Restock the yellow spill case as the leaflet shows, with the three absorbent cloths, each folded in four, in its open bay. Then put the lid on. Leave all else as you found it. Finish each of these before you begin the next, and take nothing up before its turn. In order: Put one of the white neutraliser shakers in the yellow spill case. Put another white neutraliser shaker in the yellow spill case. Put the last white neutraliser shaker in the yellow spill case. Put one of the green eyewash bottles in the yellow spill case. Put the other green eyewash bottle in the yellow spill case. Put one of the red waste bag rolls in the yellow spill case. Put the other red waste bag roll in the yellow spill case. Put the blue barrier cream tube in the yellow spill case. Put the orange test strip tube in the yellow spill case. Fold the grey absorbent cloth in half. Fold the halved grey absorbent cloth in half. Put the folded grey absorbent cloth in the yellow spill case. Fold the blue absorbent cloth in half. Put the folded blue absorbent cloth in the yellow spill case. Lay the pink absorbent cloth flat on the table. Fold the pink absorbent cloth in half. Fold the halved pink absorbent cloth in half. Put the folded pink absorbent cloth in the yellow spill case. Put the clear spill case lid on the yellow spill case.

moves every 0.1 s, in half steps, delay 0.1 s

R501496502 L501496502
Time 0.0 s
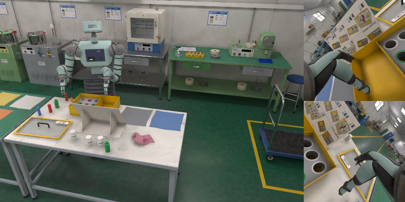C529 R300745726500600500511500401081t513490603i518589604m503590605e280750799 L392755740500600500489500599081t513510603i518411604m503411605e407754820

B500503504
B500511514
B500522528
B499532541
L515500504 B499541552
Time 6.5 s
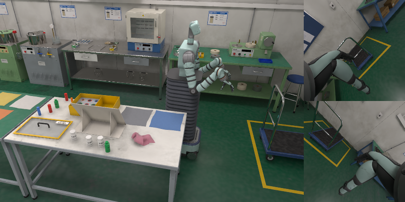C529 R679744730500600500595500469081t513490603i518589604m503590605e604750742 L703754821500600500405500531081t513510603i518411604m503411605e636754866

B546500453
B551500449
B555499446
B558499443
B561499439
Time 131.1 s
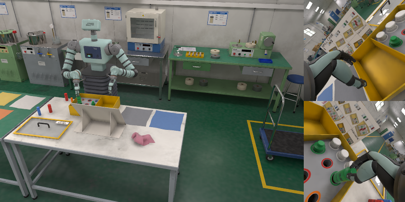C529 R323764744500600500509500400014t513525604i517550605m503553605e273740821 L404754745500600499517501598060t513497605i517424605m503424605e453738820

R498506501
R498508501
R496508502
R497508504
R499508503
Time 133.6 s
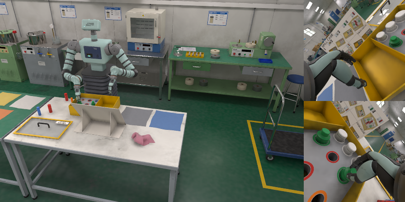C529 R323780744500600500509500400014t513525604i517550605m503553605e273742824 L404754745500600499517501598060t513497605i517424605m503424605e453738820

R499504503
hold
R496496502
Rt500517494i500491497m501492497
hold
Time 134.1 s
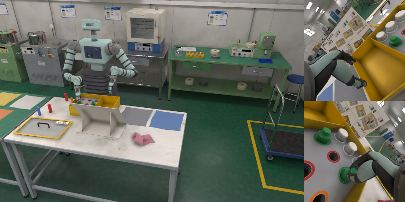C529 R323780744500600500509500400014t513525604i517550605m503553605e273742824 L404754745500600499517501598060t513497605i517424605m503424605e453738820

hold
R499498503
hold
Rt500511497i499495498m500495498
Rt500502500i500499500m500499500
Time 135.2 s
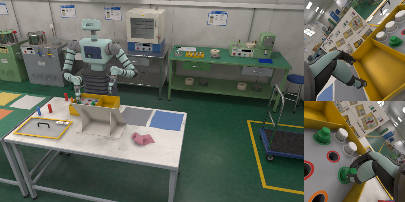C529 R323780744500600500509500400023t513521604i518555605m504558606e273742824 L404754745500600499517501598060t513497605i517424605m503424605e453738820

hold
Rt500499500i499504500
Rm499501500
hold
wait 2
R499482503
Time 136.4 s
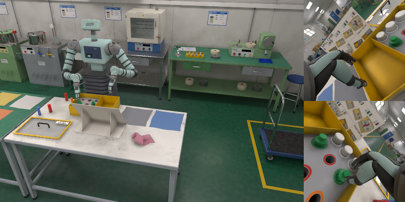C529 R323771744500600500509500400035t513516604i518563605m503563606e272741823 L404754745500600499517501598060t513497605i517424605m503424605e453738820

R437480493t500497500
R417484489t500497500i500502500m500502499
R408488484t500497500i500503500m500502499
R405492483500502500500m500502500
R410496483500504500500t500498500
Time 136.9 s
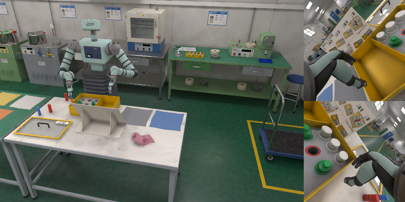C529 R302767740500600500509500400042t513512604i518567605m503567605e259737825 L404754745500600499517501598060t513497605i517424605m503424605e453738820

R414498483500506500500
R413500480500508500500
R407504478500510500500
R406508479500510500500
R407510478498508501500
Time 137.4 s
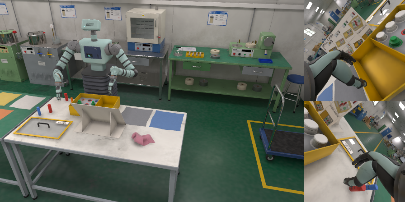C529 R277768734501600500502500400045t513511604i518568605m503568605e250731826 L404754745500600499517501598060t513497605i517424605m503424605e453738820

R416512478498508501500
R427516482500510500500
R443518487500510500500
R461522492499510503500
R479528497
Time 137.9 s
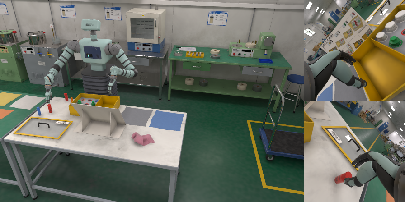C529 R257773728501600500494500400045t513511604i518568605m503568605e248728824 L404754745500600499517501598060t513497605i517424605m503424605e453738820

R493534499
R501536502500502500500
R502530504
R501514502
R501502502
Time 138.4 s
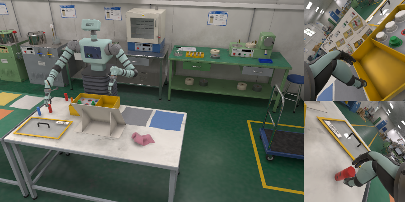C529 R255782728500600500491500400045t513511604i518568605m503568605e250730823 L404754745500600499517501598060t513497605i517424605m503424605e453738820

hold
hold
R500498500t500501500
R500500500t500505500i500497500m500498500
Rt500503500i500498500
R501498502t500505500i500495500m500495500
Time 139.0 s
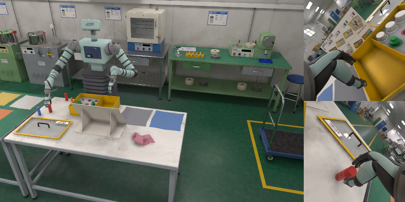C529 R255783727500600500491500400042t513513604i518567605m503567605e250730823 L404754745500600499517501598060t513497605i517424605m503424605e453738820

Rt500504500i500495500m500495500
Rt500504500m500495500
Rt500504500i500496500m500495500
Rt500504500i500496500m500495500
Rt500504500i500496500m500495500
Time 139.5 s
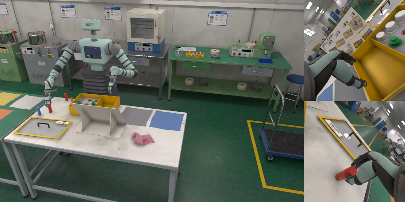C529 R255783727500600500491500400030t513518604i518561605m503560605e251730823 L404754745500600499517501598060t513497605i517424605m503424605e453738820

Rt500504500i500496500m500495500
Rt500499500i500496500m500499500
hold
Rt500505499i500499500m500497499
Rt501514497i500496499m501495498
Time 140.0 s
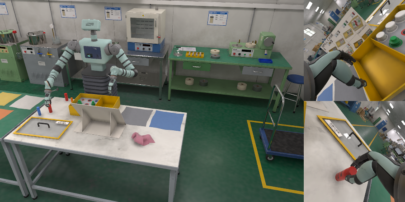C529 R255783727500600500491500400026t513518605i518556605m503557606e251730823 L404754745500600499517501598060t513497605i517424605m503424605e453738820

Rt501520495i500492498m501493498
Rt501517496
Rt501517495i500490497m500492497
hold
hold
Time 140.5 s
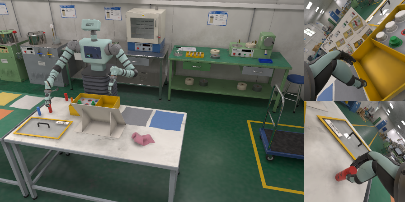C529 R255783727500600500491500400022t513521604i518556605m504557606e251730823 L404754745500600499517501598060t513497605i517424605m503424605e453738820

R501484502
R501470502
R504458503
R508450503
R522448505e488490499
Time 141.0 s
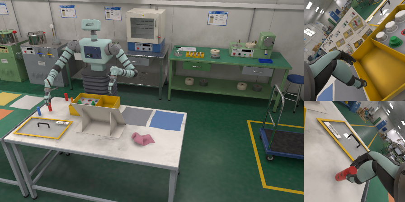C529 R256776727500600500491500400022t513521604i518556605m503557605e249729824 L404754745500600499517501598060t513497605i517424605m503424605e453738820

R540448510
R557450513t501518495i499490497
R568452516
R573458518
R573462518500498500500t501519494
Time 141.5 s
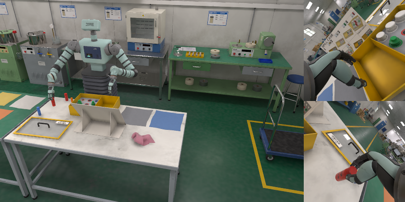C529 R270763730500600500491500400022t513521604i518556605m503557605e250730823 L404754745500600499517501598060t513497605i517424605m503424605e453738820

R570464517500492500500
R568466516500484500500
R568466516500482500500
R568468516501482497500
R570474517501482497500
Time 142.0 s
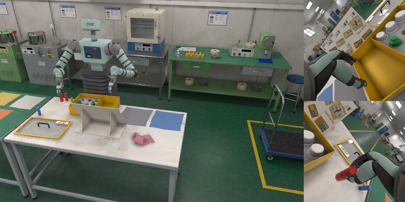C529 R290754735500600499502499400022t513522604i518556605m503557605e254730820 L404754745500600499517501598060t513497605i517424605m503424605e453738820

R572478516500482500500
R573486514500488500500
R575494513500492500500
R580498515
R585498515
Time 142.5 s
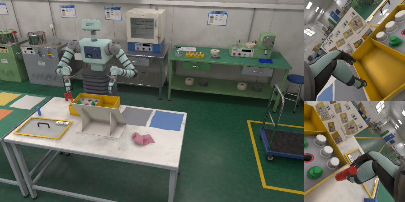C529 R310751738500600500514500401022t513522604i518556605m503557605e264732815 L404754745500600499517501598060t513497605i517424605m503424605e453738820

R587500514
R585502510
R578504509e536486474
R566506508e516470468
R548514503e509474473
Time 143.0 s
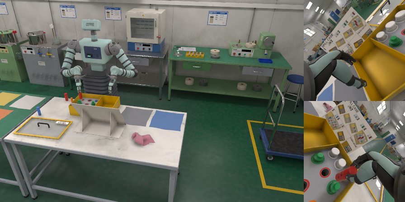C529 R334753741499600500514500401022t513522604i518556605m503557605e276730808 L404754745500600499517501598060t513497605i517424605m503424605e453738820

R533524500e511490486
R520540499e511504499
R510550502
R502542504
R499528503
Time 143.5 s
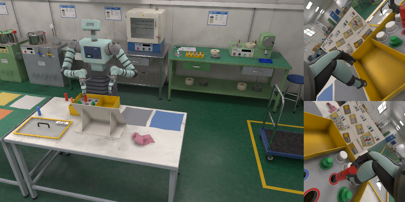C529 R341763741500600500514500401022t513522604i518556605m503557605e278730808 L404754745500600499517501598060t513497605i517424605m503424605e453738820

R497512504
R499502503
hold
hold
hold
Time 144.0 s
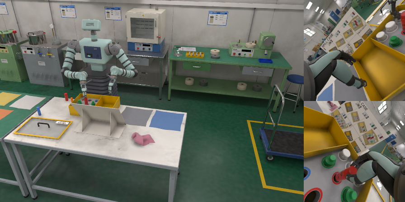C529 R341766741500600500514500401022t513522604i518556605m503557605e278731809 L404754745500600499517501598060t513497605i517424605m503424605e453738820

R497500504
R497504504
R496506502
R498506501
R499508503
R499508503
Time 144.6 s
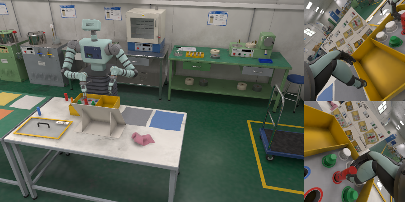C529 R341768741500600500514500401022t513522604i518556605m503557605e278732809 L404754745500600499517501598060t513497605i517424605m503424605e453738820

R499508503
R497508504
R497508504
R499508503
R499508503
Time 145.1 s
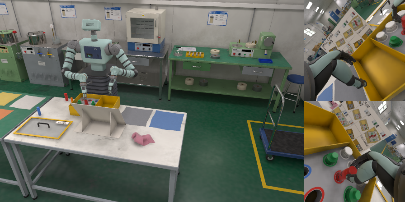C529 R341772741500600500514500401022t513522604i518556605m503557605e278732810 L404754745500600499517501598060t513497605i517424605m503424605e453738820

R499508503
R499508503
R498508501
R498508501
R499508503
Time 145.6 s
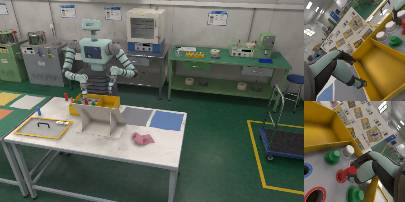C529 R341775741500600500514500401022t513522604i518556605m503557605e279733810 L404754745500600499517501598060t513497605i517424605m503424605e453738820

R497508504
R497508504
R499506503
R499506503t501518495i499489497m501491497
R498508501
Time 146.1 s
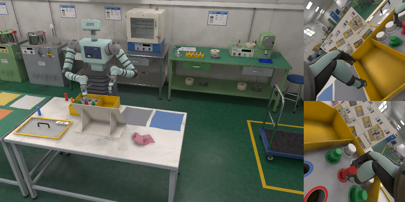C529 R341778741500600500514500401022t513522604i518556605m503557605e279734811 L404754745500600499517501598060t513497605i517424605m503424605e453738820

R498508501
R499508503
R499508503
R499508503
R499508503
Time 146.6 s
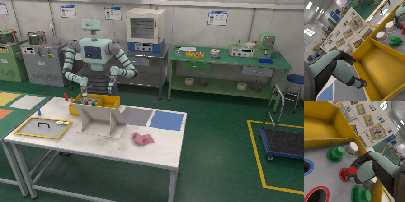C529 R341781741500600500514500401022t513521604i518556605m504556605e280734812 L404754745500600499517501598060t513497605i517424605m503424605e453738820

R499506503
R499504503
hold
R498496501
hold
